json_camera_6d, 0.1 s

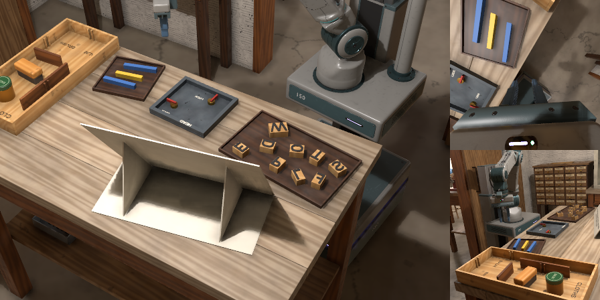R -183 -368 1918, 2 70 71, -7 -71 70, 29. Camera 1224, -2 -70 -71
{"arm": {"position": [-0.183, -0.368, 1.918], "rotation": [-0.997, 0.065, -0.032, -0.069, -0.710, 0.701], "gripper": 0.029}}

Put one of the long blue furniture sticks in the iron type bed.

{"arm": {"position": [-0.237, -0.330, 1.924], "rotation": [-0.984, -0.114, 0.133, 0.175, -0.702, 0.690], "gripper": 0.029}}
